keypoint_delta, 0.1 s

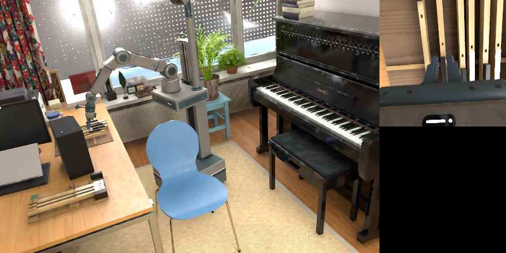R -841 955 2113, -29 95 -12, -36 0 93, 16. Base. Camera 1039, -5 44 90, 99 12 0

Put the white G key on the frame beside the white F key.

R501500506
